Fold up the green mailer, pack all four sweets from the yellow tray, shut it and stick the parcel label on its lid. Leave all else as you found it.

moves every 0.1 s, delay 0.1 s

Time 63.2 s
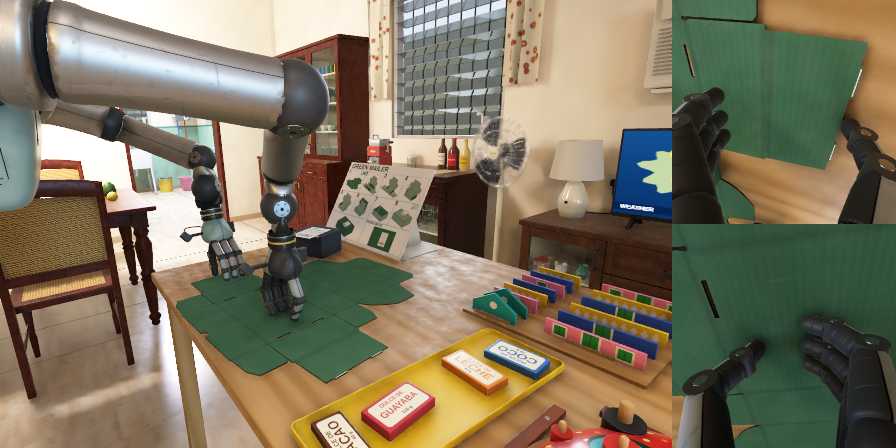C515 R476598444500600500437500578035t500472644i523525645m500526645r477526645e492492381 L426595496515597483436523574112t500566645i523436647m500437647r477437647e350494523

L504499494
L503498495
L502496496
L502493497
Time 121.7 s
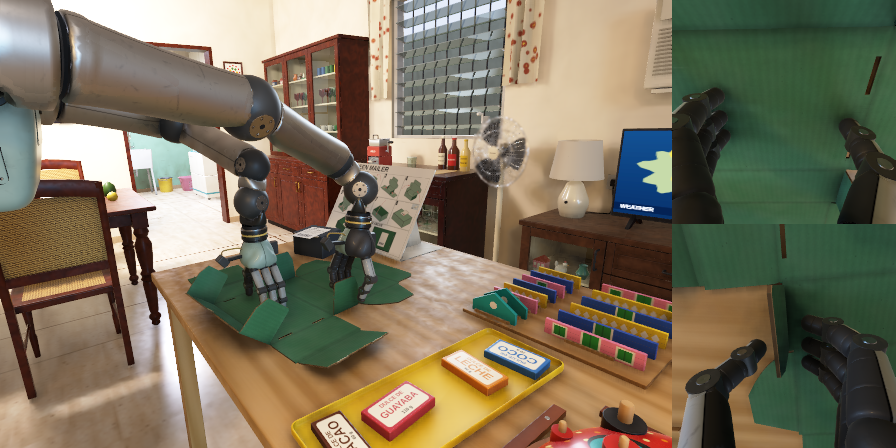C515 R513593454490599490433500574034t500473645i523525647m500525647r477525647e472493406 L458598459501600499440501580112t500566645i523436647m500436646r477436647e405496500

hold
hold
R500499497 Li500500501
hold
hold
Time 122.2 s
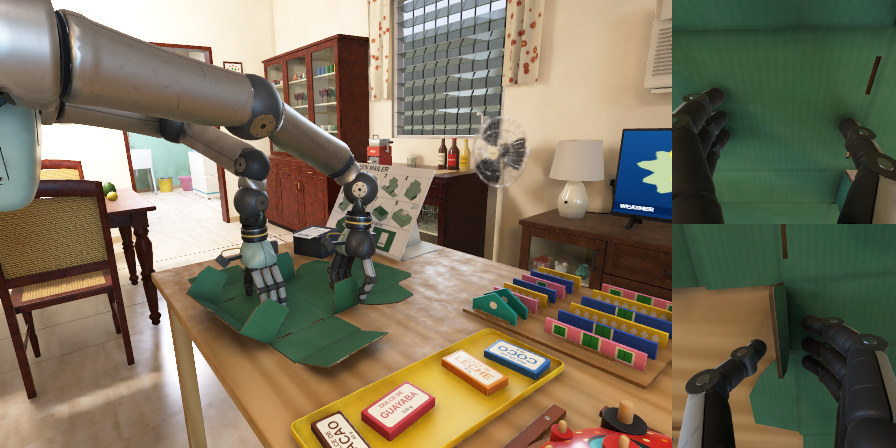C515 R513592453490599490433501574034t500473645i523525647m500525647r477525647e473492406 L458598459500600499440501580112t500566645i523436647m500436646r477436647e405496500

hold
Rt500504500i500497500m500497500r500496500
R499500499t500506500i500495500m500495500r500494500
hold
R499500499501500500500t500506500i500495500m500495500r500494500 L497513499t500498500
Rt500506500i500495500m500495500r500494500 L497510499
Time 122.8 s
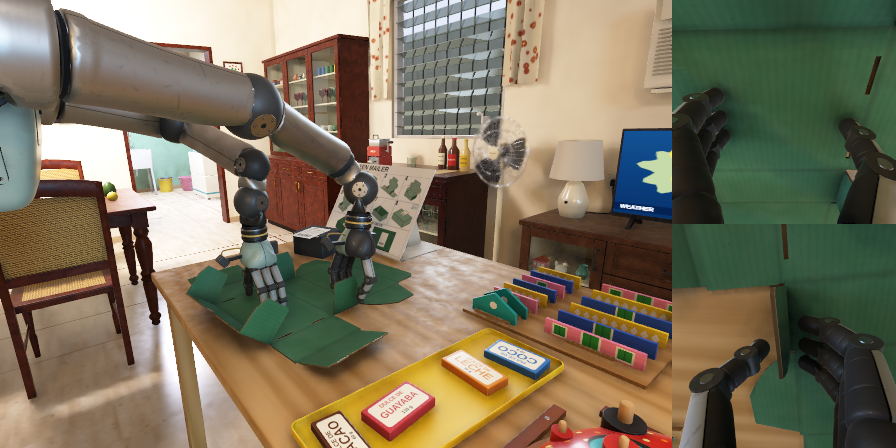C515 R513593453490599490433500574025t500478645i523521647m500521647r477520647e474492405 L458598459500600499440501580111t500566645i523436647m500436646r477436647e405496500

Rt500506500i500495500m500495500r500494500 L497505499
R499499498t500506500i500495500m500495500r500494500 L497501499t500498501i500501500
Rt500506500i500495500m500495500r500494500 L497498498
Rt500506500i500495500m500495500r500494500 L497497498t500499501
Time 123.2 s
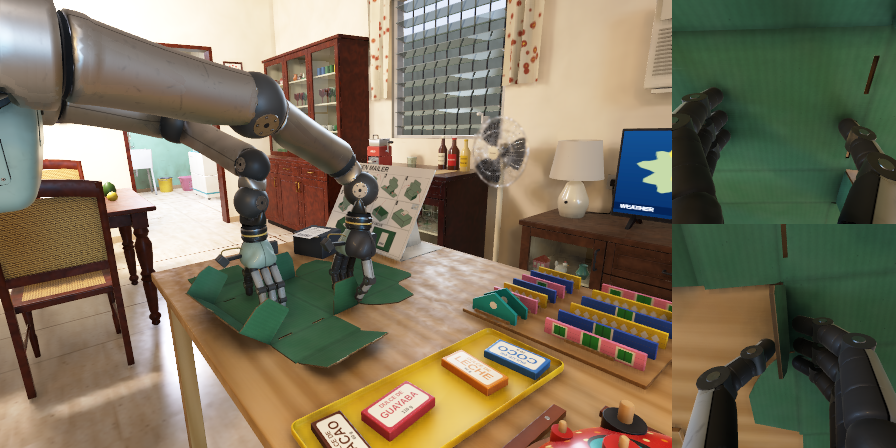C515 R513593454490599491433500574013t500484645i523515647m500515647r477513647e475491404 L457598459500600499441501581111t500565645i523435647m500436646r477436647e405496500

Rt500506500i500495500m500495500r500494500 Lt500500501
Rt500506500i500495500m500495500r500494500 Lt500501500
Rt500506500i500495500m500495500 Lt500502499i500499500
Ri500495500m500495500
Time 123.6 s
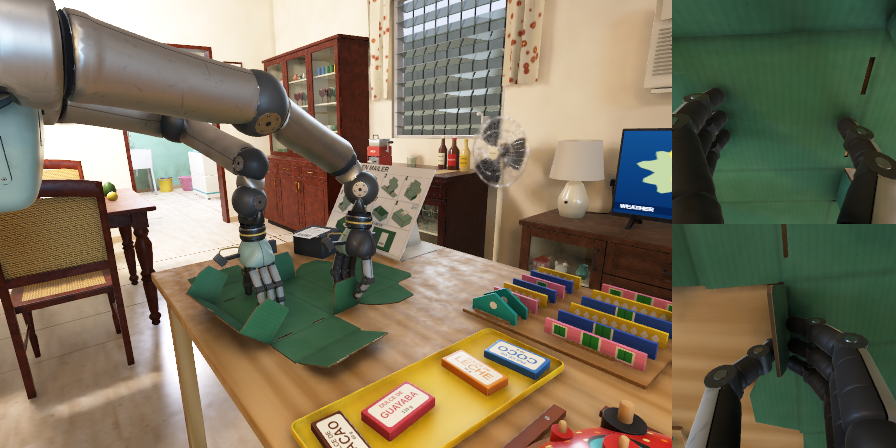C515 R513592454490599491433500574002t500490645i523510647m500510647r477507647e475491404 L457598459501600499442501581110t500564646i523437647m500436646r477436647e405495501

Rt500502499i500497500m500499500r500498499
R497500497t500506497i500498498m500497498r500496498
R496500496t500510494i500496497m500495497r500495497 L499499499
Rt500513493i500494497m500494497r500494497
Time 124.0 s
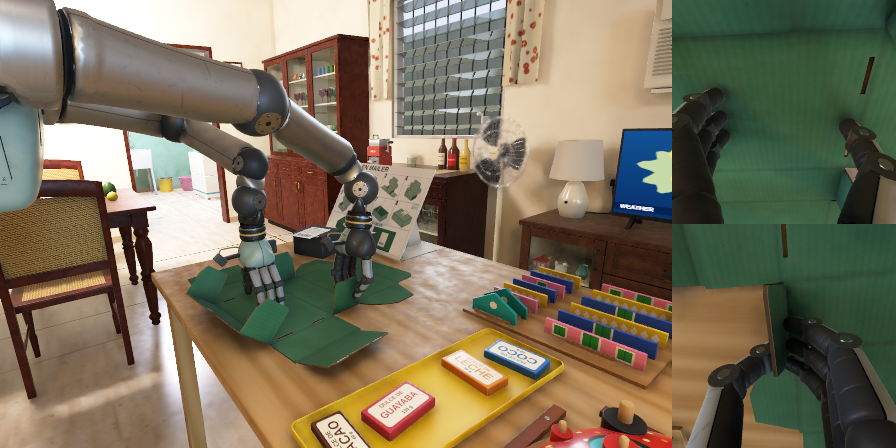C515 R513592454490599491433500574000t500491645i523509647m500509647r477504646e476491404 L457598459501600499442501581112t500566645i523436647m500436646r477436647e405495501

Rt500512494r500496498
Ri500493497m500493497r500499500
Rm500492497r500501501
Ri500492497r500502501
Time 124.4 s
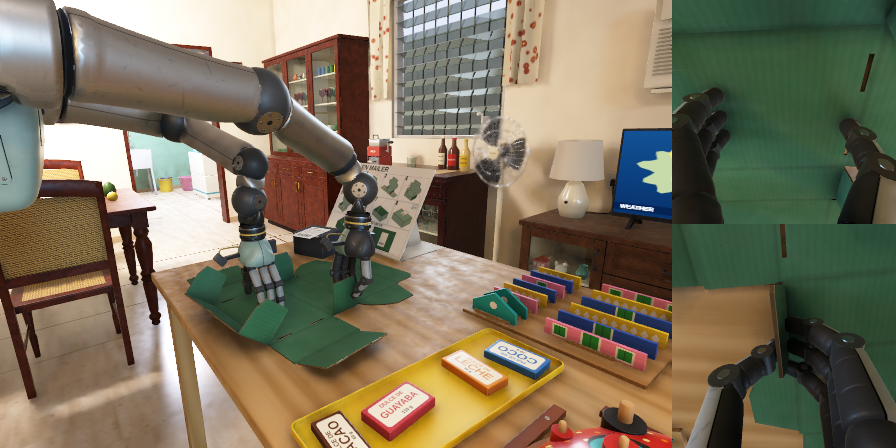C515 R512592453490599491433500574000t500493644i523509646m500509647r477501645e476490404 L457598459501600499442501581112t500566645i523436647m500436646r477436647e405495501

hold
hold
R499499496500500499500
R499499493500502499500 L499499499500499500500
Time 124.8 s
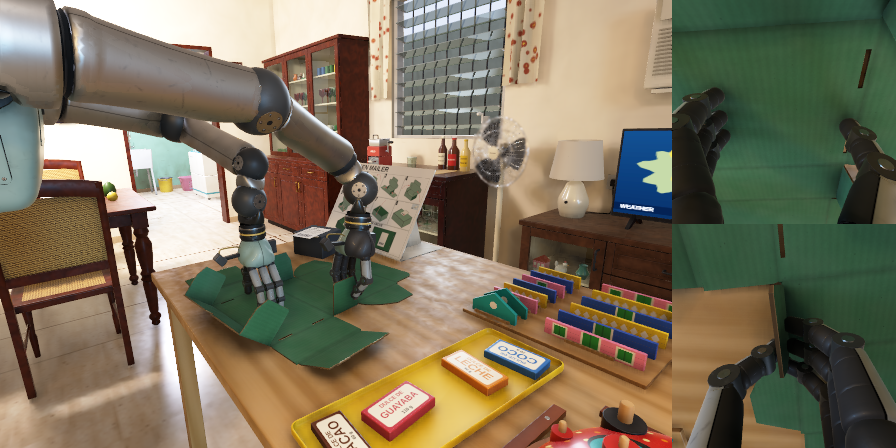C515 R513593453490599491433500574000t500493644i523508646m500509647r477502645e476490403 L457598459501600499442501581112t500566645i523436647m500436646r477436647e405495501

R500499491500503500500 L498499499
R500499490500503500500 L498499499500499500500
R500499489500503500500 L498500499500499500500
R500499490500503500500 L499499499500499500500
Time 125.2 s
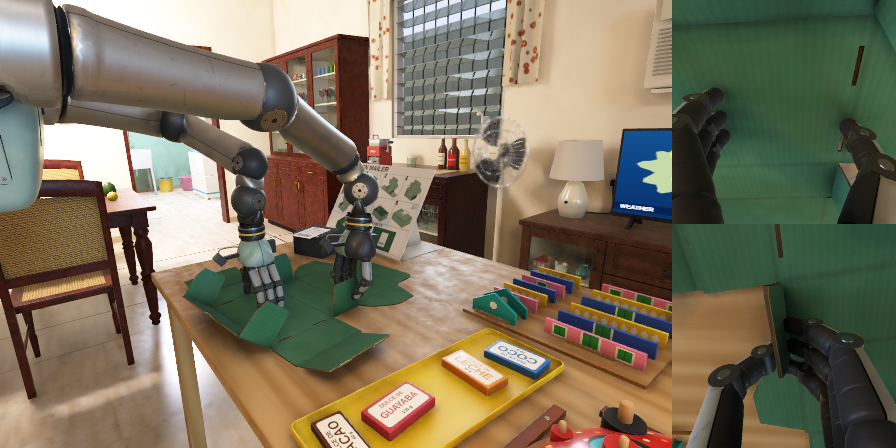C515 R513592450490599491436500577000t500493644i523508646m500509647r477502645e480488399 L456597459501600499440501580112t500566645i523436647m500436646r477436647e404495501

R500499492500503500500 L499499499500499500500
R499499494 L499501500500499500500
R499499496500501500500 L498506500
L499509500
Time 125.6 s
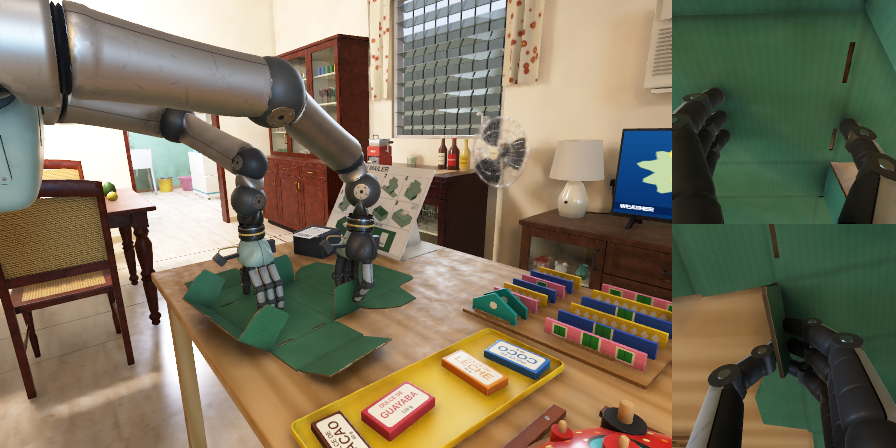C515 R514592448490599492439500579000t500493644i523507646m500509647r477502645e483488397 L456598459500600499439501579112t500566645i523436647m500436646r477436647e404496501

L499511499
L499513500501500500500
Ri500494497m500491496r500500501 Lt500498501r500499500
hold
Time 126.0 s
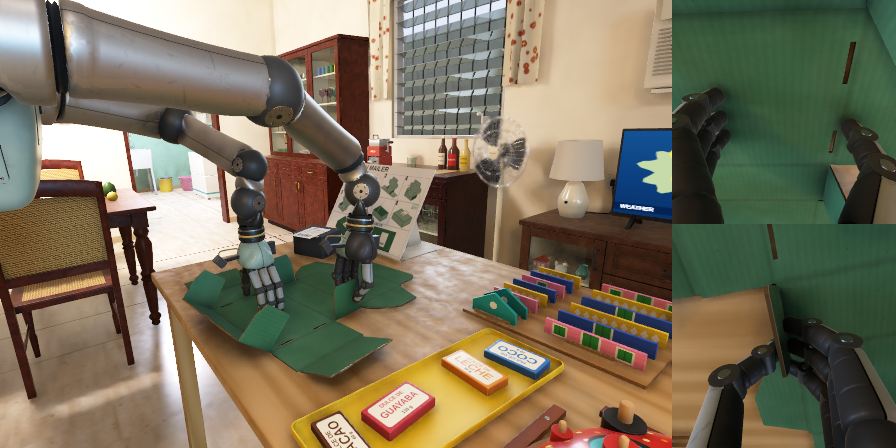C515 R513592448490599492440500580000t500493644i523507646m500509647r477502645e482488397 L456599458501600499439502580113t500567644i523437646m500436646r477437647e404496501

Lm500499500
hold
L498509500t500497501r500498500
L498501500t500496502
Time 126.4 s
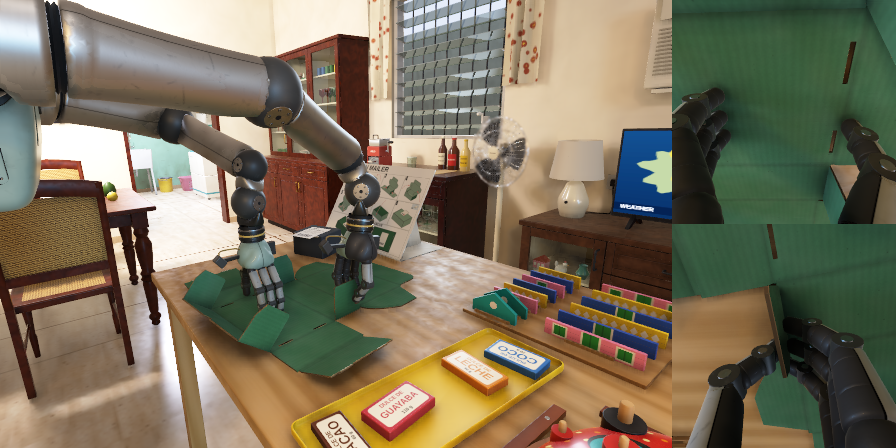C515 R513592448490599492440500580000t500493644i523507646m500509646r477502646e482488397 L456599458501600499439502579114t500567644i523436646m500436646r477437646e404496501

L498496496501498500500
L499493488501495500500e506495496
L498494483501494500500t500499500r500501500
L498499484500495500500t500501499
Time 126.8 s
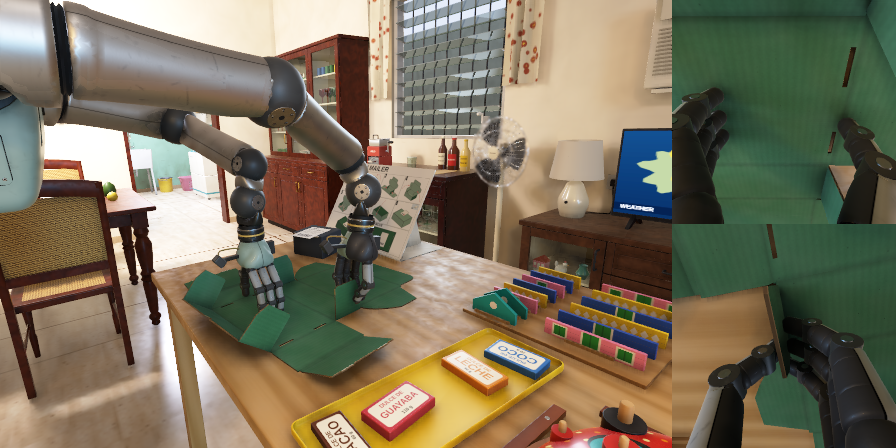C515 R514593448490599492440500580000t500493644i523507646m500509646r477502646e483488397 L456597456501600499436501577111t500564646i523436647m500436646r477435646e406495499

L499506489500496500500t500502499
L500510495
R498499498500497500500 L499510499
R498499497500492500500 L498512500
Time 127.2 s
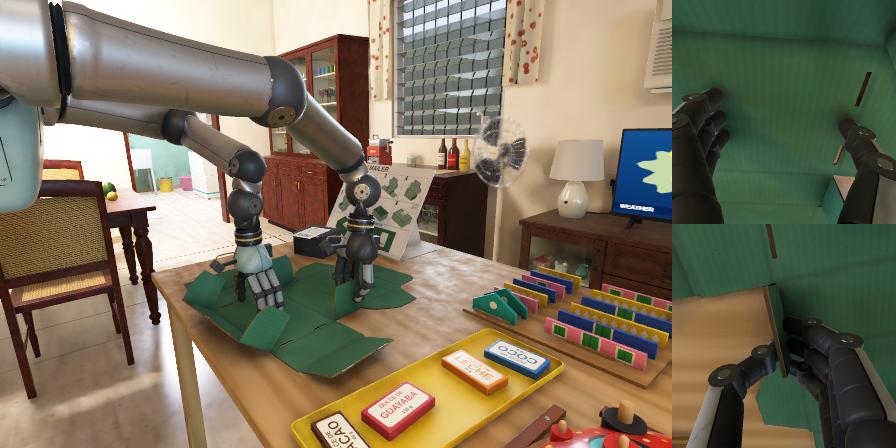C515 R513592448490599492439500579000t500493644i523507646m500509646r477502646e483488397 L456598452501600499432501574112t500566645i523436647m500436646r477436646e407497498

R498500496500491500500 L498513500
R498500497500494500500
Ri500492497m500490496r500503501 Lt500499501
hold
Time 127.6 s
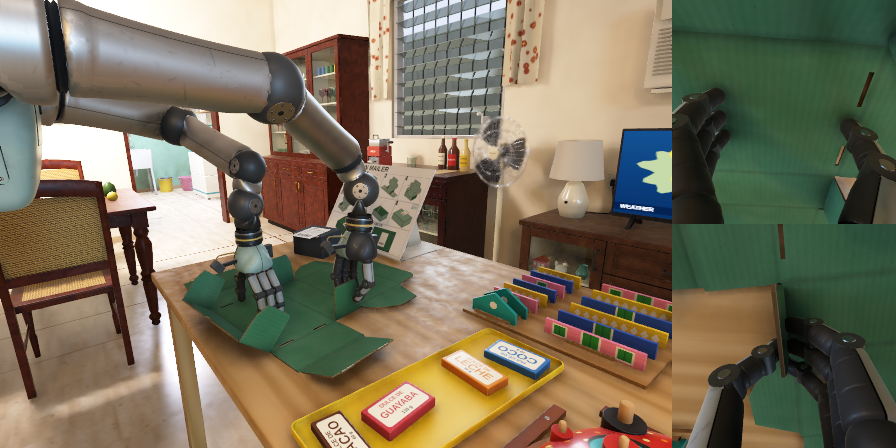C515 R513592448491599492432500573000t500493644i523509646m500509646r477501646e483487396 L456599452501600499432501574113t500567644i523437646m500436646r477437646e407497498

hold
R497500496500499500500 Li500498500r500499500
R496498495502499498500t500509496 Lt500498501
R494496492505499495500
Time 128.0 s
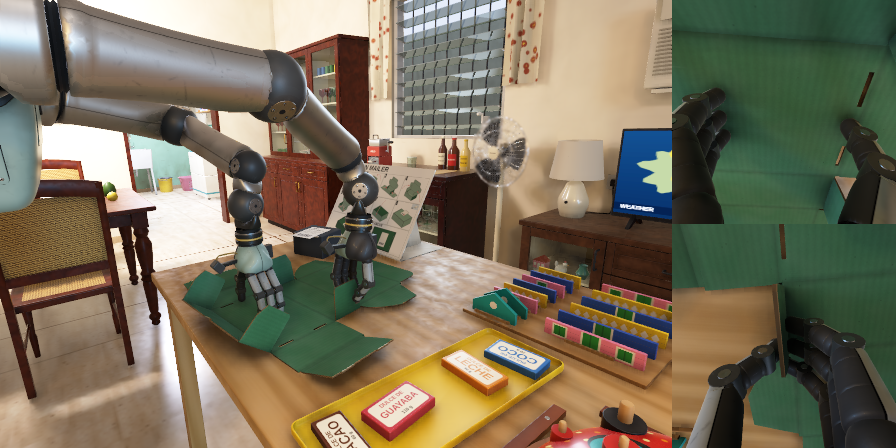C515 R513592447493600493432500573000t500493644i523509646m500509646r477501646e485485394 L456599452501600499432501574113t500567644i523437646m500435646r477436646e407497498

R492494490507499493500 Li500497500m500501500
R489492488509499491500 Lt500498502i500497501
R486491487511499489500
R483491485513500487500m500491496r500505502 Lt500497502
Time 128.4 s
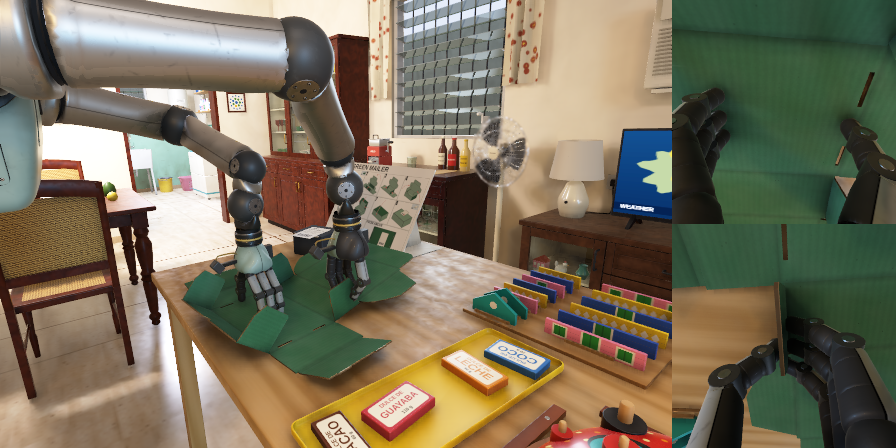C515 R511588444509599507431501573000t500493645i523510647m500509646r477501645e496478375 L456599451500600499433501574113t500567645i523436646m500436646r477436646e407497498

R481492484513499487500
R479494483513499487500 Lt500497501
R478497482511499489500
R478500482506499495500i500490495r500507504 Lm500500501r500501501
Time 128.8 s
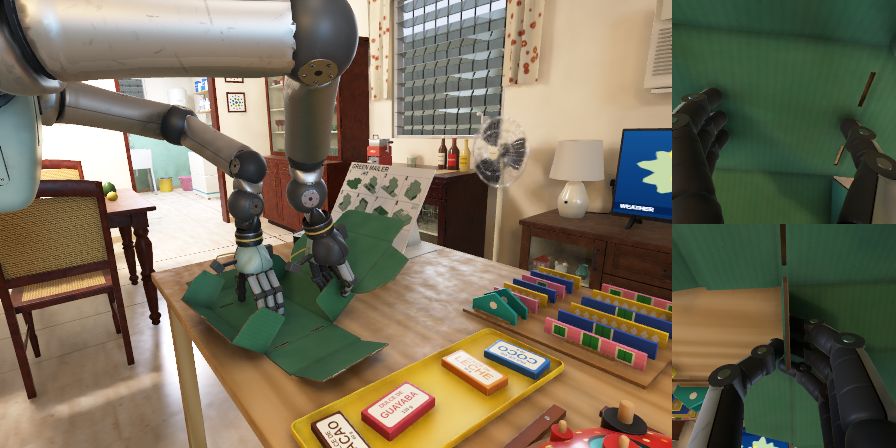C515 R505584439529592527432501573000t500493645i523510647m500509646r477499644e501477360 L456599451500600499433501575113t500567645i523434647m500436646r477435646e407497497

R479504482 Lt500496501
R480510482498499502500i500493497m500495498r500500501 Li500501501
R481515481 Lt500496501i500502501
R482519481 Li500501501m500502501
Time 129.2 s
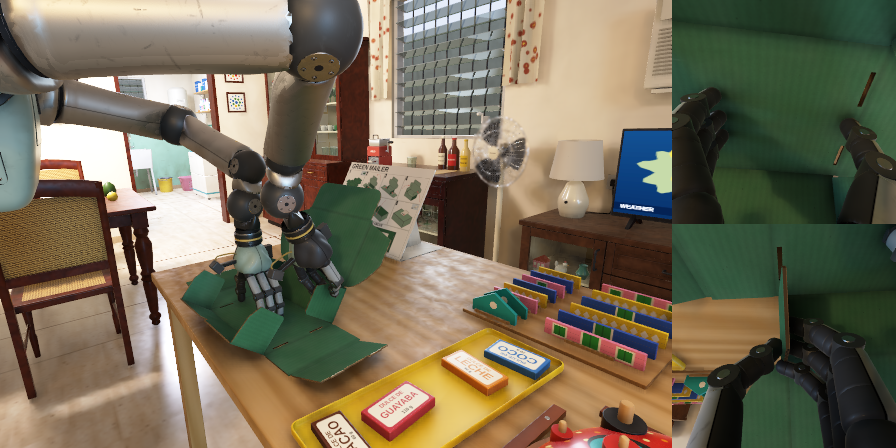C515 R499582435532589531431500573000t500491646i523509647m500507646r477494641e502477355 L456599451501600499433501575114t500566645i523433647m500435646r477434647e408497497

R485521483 Lt500493502i500504501m500504501r500504501
R490522486 Lt500489502i500506501m500507501r500506501
R494517492 Lt500487502i500507501r500507501
R495516495 Lt500487502
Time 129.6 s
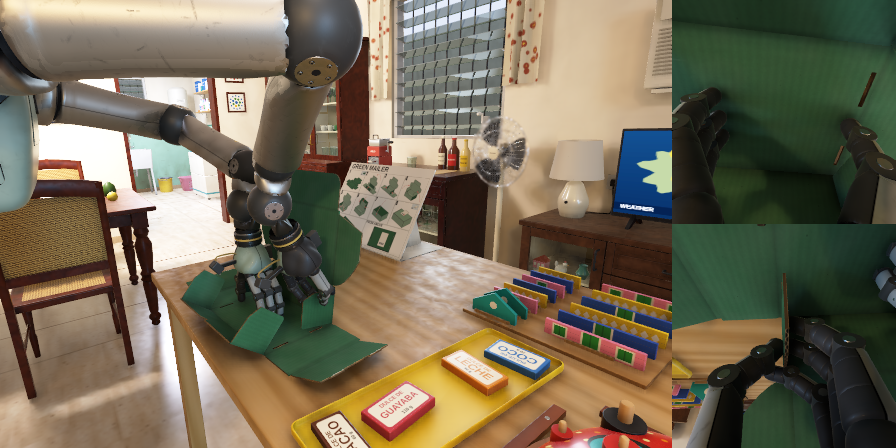C515 R495585430532590530432500573000t500493644i523510647m500509646r477484635e502479353 L456599451501600499433501575113t500567645i523434646m500436646r477435647e408497497

Lt500488502
Lt500489502i500505501m500505501r500505501
Lt500491502i500504501m500504501r500504501
R499512499 Lt500492502m500503501
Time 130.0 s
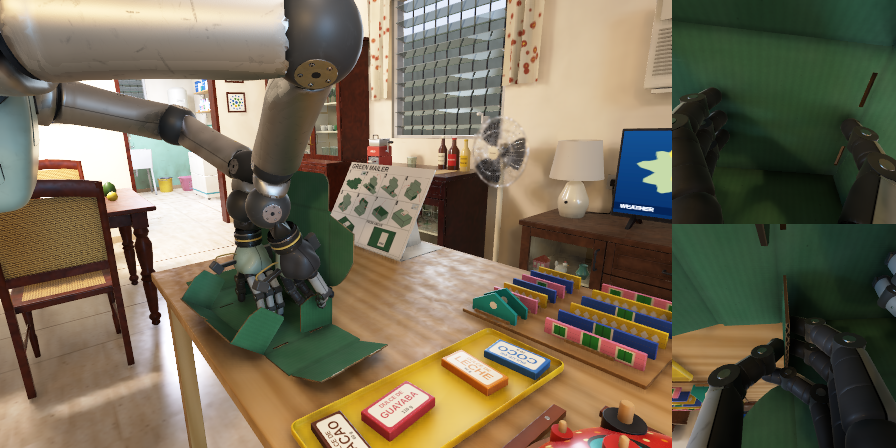C515 R495586429531590530432500573000t500493644i523511647m500509646r477482634e502479353 L456599451501600499433501575114t500567644i523434646m500436646r477435646e407497497

Lt500494502i500503501r500503501
L498509502t500495502i500502501m500502501r500502501
L498490500500499500500t500505498i500492498m500492498r500492498
L498466496500500500500t500524490i500478492m500476492r500477492e504469504
L500447493t500535481i500470486m500468486r500468486e509446502
L499445493500501500500t500531482i500471484m500470484r500470484e507442500
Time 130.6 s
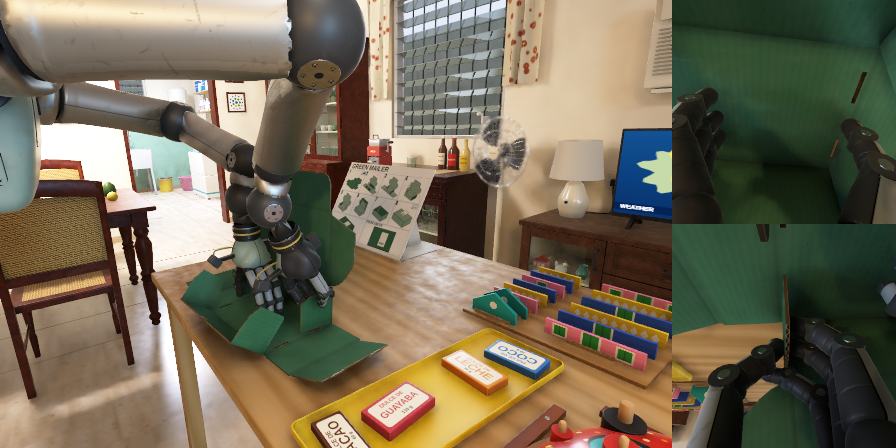C515 R495586430531590529432500573000t500493644i523511647m500509646r477482634e502479353 L456589450501600499434501575126t500577641i523421643m500422643r477422643e409485499

L496449495498500500500r500481488e498451503
L494455498495497499500m500490493e486466512
L487469506489491496500t500504496
L480482513482485493500e440512544
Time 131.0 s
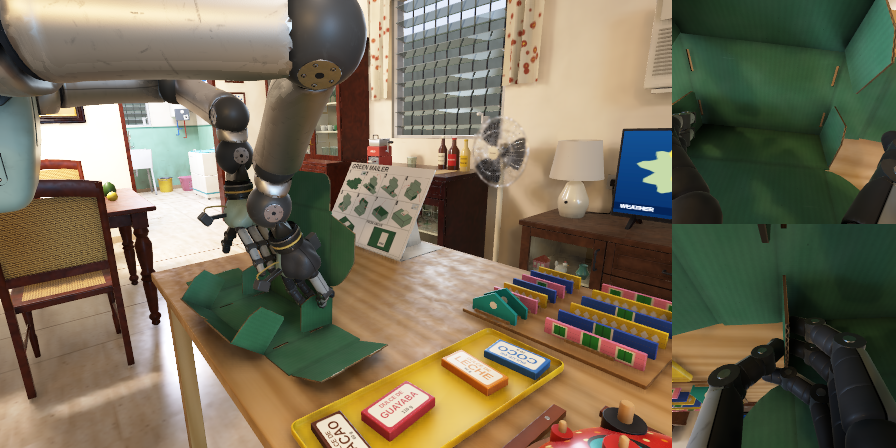C515 R495586429531590530431499573000t500493644i523511647m500509646r477482634e502479353 L453568448504600494431507572126t500601626i523398629m500399629r477398629e402471505

L475494519478481492500e422527548
L472501522475479491500e408532541
L471503522474478490500e397529530
L471503521473477489500e394524516
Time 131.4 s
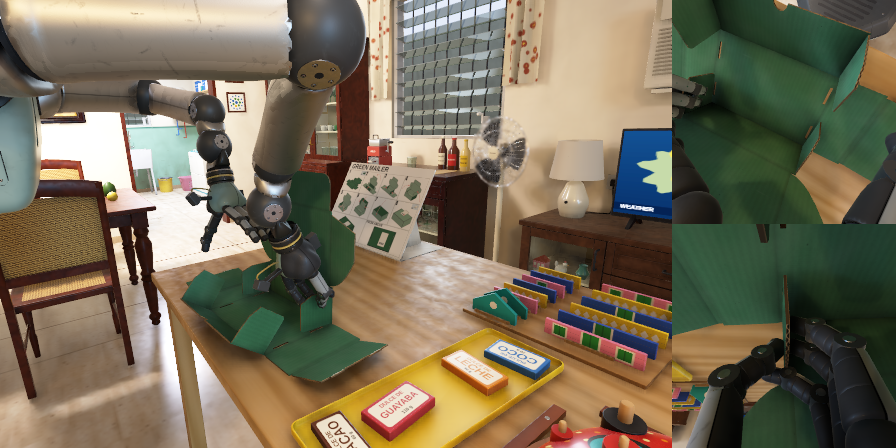C515 R495586430531591529432500573000t500493644i523511647m500509646r477482634e502479353 L443565455521591466417535543126t500602625i523398629m500397628r477398629e364482523

L470504520473476489500
L470504520473477489500
L473507518473478490500
L477510515472480490500
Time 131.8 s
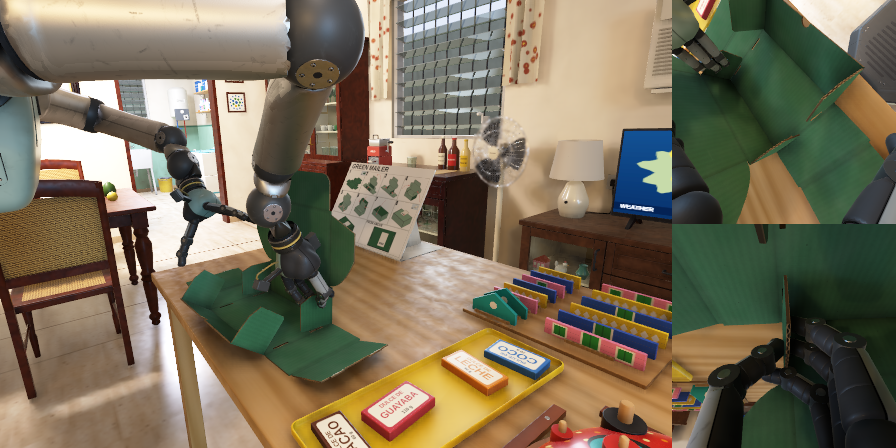C515 R495586430531590529432500573000t500493644i523511647m500509646r477482634e502479353 L431566464550568446417556494126t500602625i523398629m500397628r477398629e324489521

L488520507470486490500
L499530500468492490500
L508536494468497491500
L512537490472500492500
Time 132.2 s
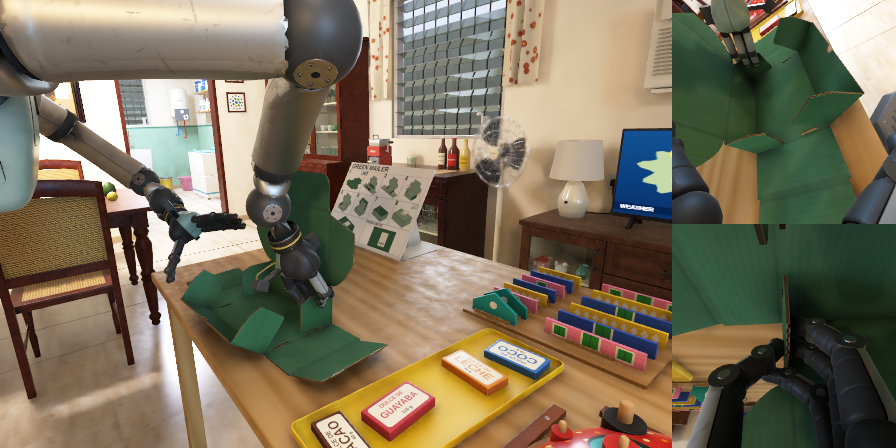C515 R495586430531590529432500573000t500493644i523511647m500509646r477482634e502479353 L428574466567532433429554454126t500602625i523398629m500397628r477398629e323500518

L514531484481501494500e533546492
L515521482491500497500e525531493
L516511483
L516504484
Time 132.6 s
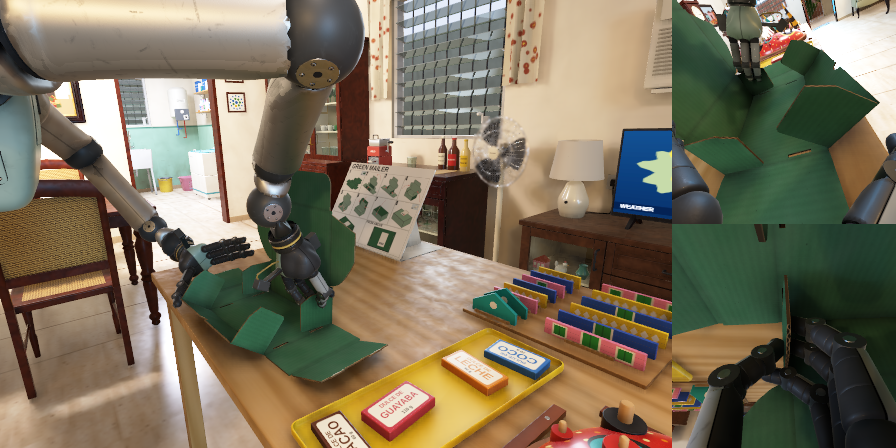C515 R495586430531590529432500573000t500493644i523511647m500509646r477482634e502479353 L433585460568510428432545442126t500602625i523398629m500397628r477398629e334515515

L516501485
L514501486499500501500
L511501490497500503500
L506501497496500505500
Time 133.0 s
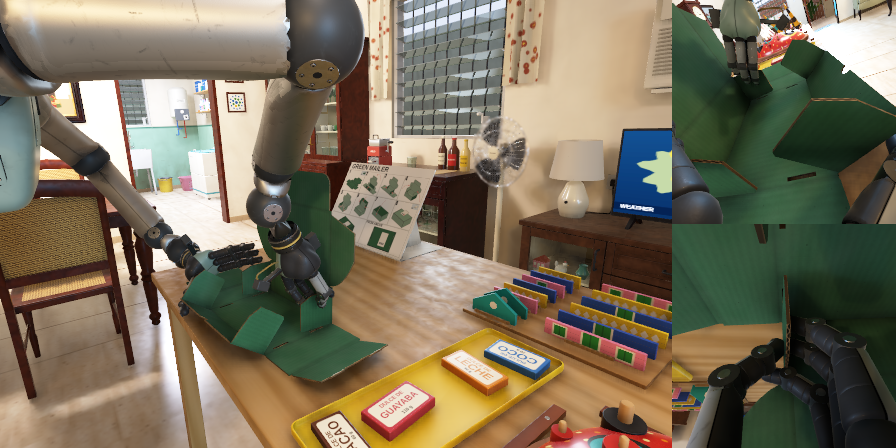C515 R495586430531590529432500573000t500493644i523511647m500509646r477482634e502479353 L440586454568510427432544442126t500602625i523398629m500397628r477398629e338518514

L503502500496500506500
L502503501495500506500
L502504501495500506500r500502501
L501504501496499505500r500503502
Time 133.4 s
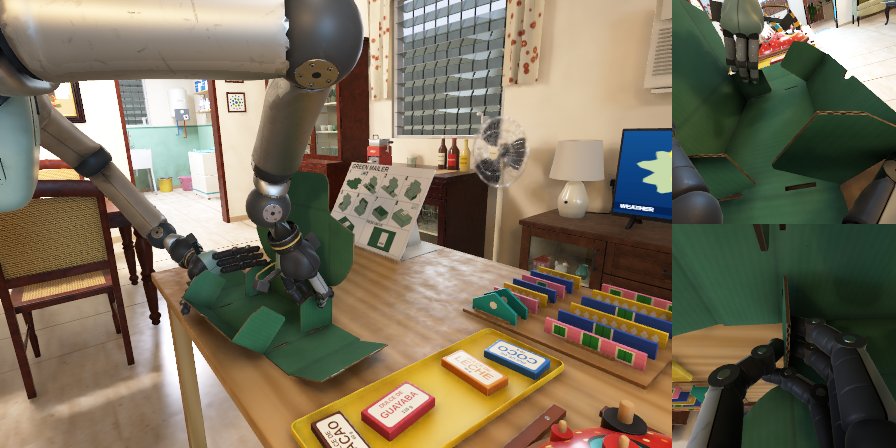C515 R494586430531590529432500573000t500493644i523511647m500509646r477482634e502479353 L441585454567510427429537440126t500602625i523398629m500397628r477395627e339518514

hold
L500506500496500504500r500502501
hold
hold
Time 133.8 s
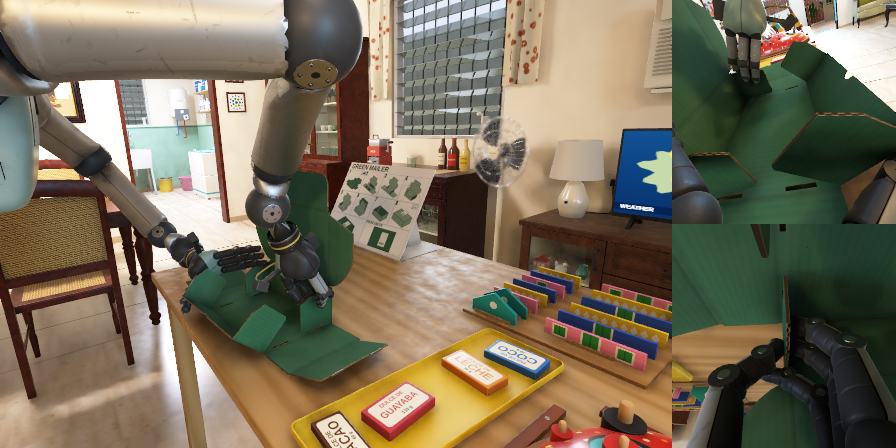C515 R494586429531590529432500573000t500493644i523511647m500509646r477482634e502479353 L441585454567511427429537440126t500602625i523398629m500397628r477399629e339518514

hold
L500505501i500501501m500502501r500502501
L500504503i500505503m500506504r500506503
L500504504495499505500i500509505m500509505r500509505
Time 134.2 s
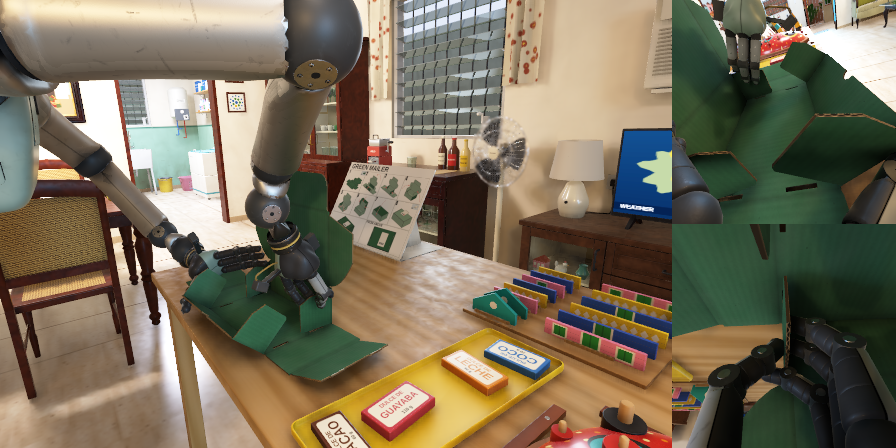C515 R494586429531590530432500573000t500493644i523511647m500509646r477482634e502479353 L441585454567511427429537440126t500602625i523398629m500399629r477400630e339518514

L500504504i500512507m500511507r500511507
L500504504496500505500i500512508m500511508r500512508
L500504504496500505500i500512508m500512508r500512509
L500504505495500505500i500512508m500511507r500511508
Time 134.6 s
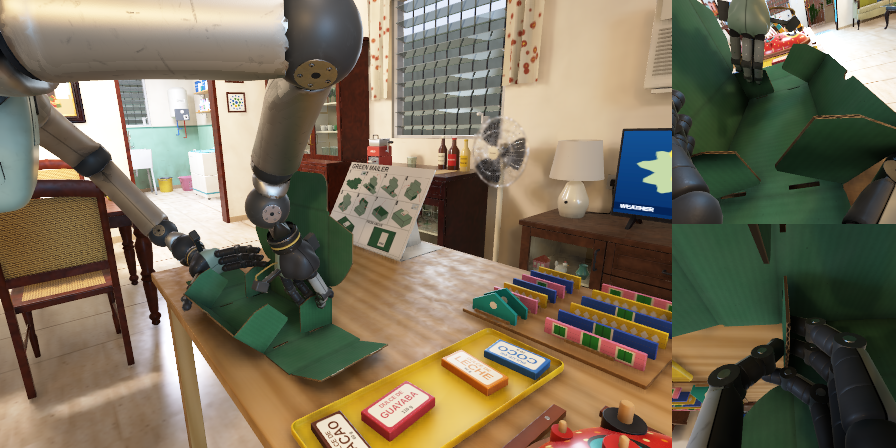C515 R494586429531590530432500573000t500493644i523511647m500509646r477482634e502479353 L441584456568511427429535439126t500602625i523411637m500411637r477408635e339517515

L500504504i500512508m500511507r500510507
L499505504496500505500i500511506m500511506r500513507
L499505505496500505500i500511504m500512504r500515508
L500505505i500506501m500506502r500517507
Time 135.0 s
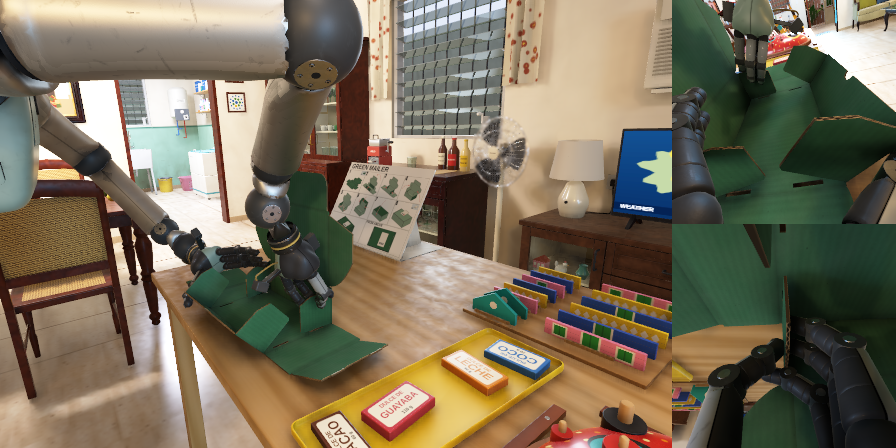C515 R494586429531590530432500573000t500493644i523511647m500509646r477482634e502479353 L442583457568511427429534439126t500602625i523424646m500424645r477413640e338517515

L500505505496500505500i500504500m500503500r500516506
L500505504495500506500i500502500m500502500r500514505
L500505504m500503500r500510504
L500506504r500507503
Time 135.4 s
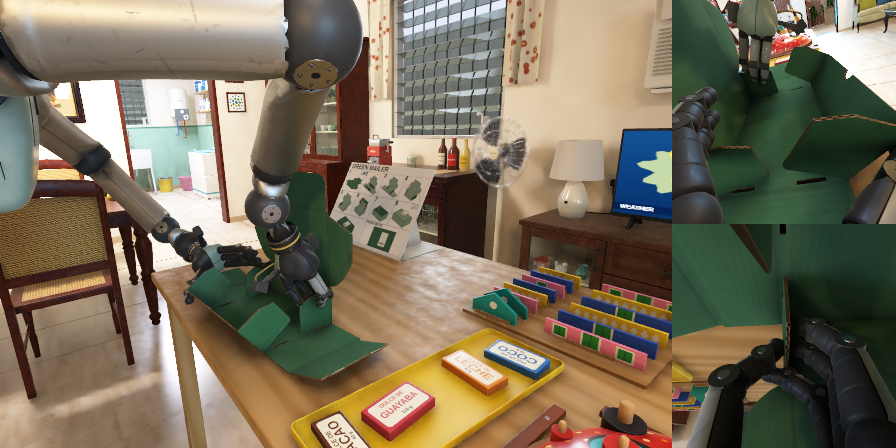C515 R494586429531590530431500573000t500493644i523511647m500509646r477482634e502479353 L442582458568510427428532438126t500602625i523430646m500430646r477422643e338516515

L500506505496500505500
L501506505r500508503
L501506505t500497503i500503501m500503501r500509504
L501506504497500505500t500490508i500508502m500508502r500513505
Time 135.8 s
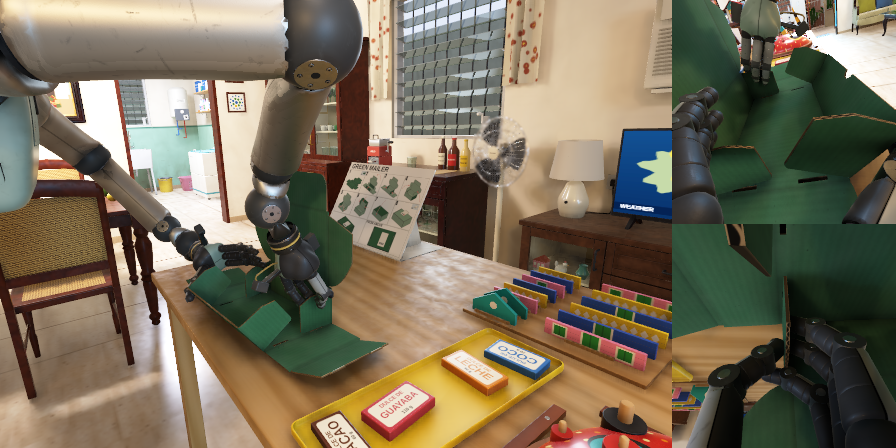C515 R494586429531590530432500573000t500493644i523511647m500509646r477482634e502479353 L442582459567510427428531438126t500603625i523431647m500432647r477425644e338516515

Lt500483512i500513503m500513503r500517505
Lt500481513i500513503m500513503r500518505
Lt500482511i500510502m500510502r500517504
Lt500484509i500507500m500507500r500516503
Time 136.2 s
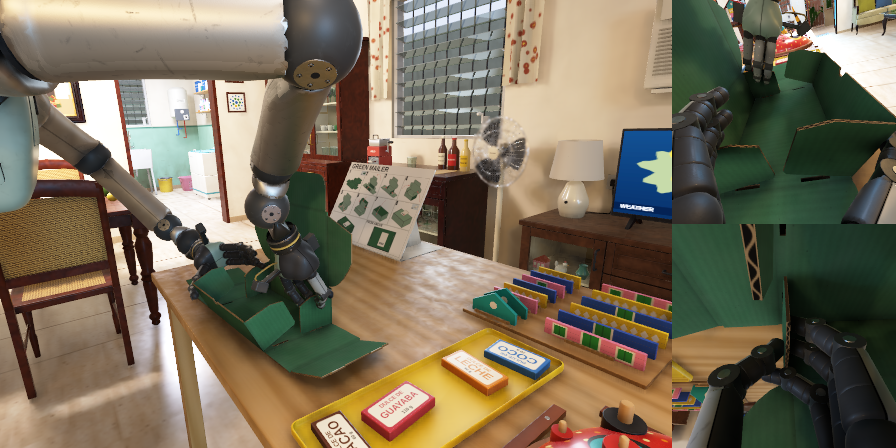C515 R494586429531590529432500573000t500493644i523511647m500509646r477482634e502479353 L443582460567511427428531438126t500592633i523443650m500444650r477432647e338516515

Lt500486507i500506499m500506499r500515502
Lt500487507i500505499m500505499r500516502
Lt500476511i500514497m500514497r500526499
Lt500483509i500511497m500511497r500523499
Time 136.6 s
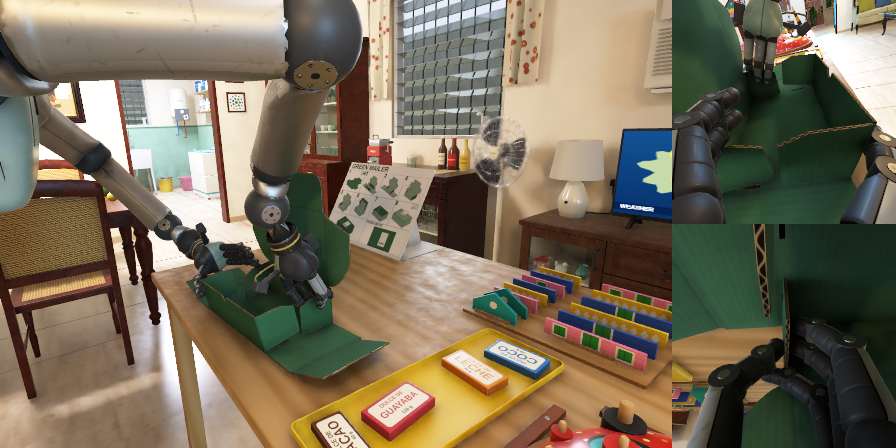C515 R494586429531590529431500573000t500493645i523511647m500509646r477482634e502479353 L443582460567511427428531438112t500582639i523451649m500452649r477437648e339516515

Lt500487507i500508498m500508498
Lt500493505i500503499m500503499r500516500
Lt500496503i500499500m500499500r500514500
Rt500508497i500494498m500496499r500513508 Lt500498502r500512501
R501509500t500503499i500498499m500499499r500505503 L499510500t500497501i500498500m500498500
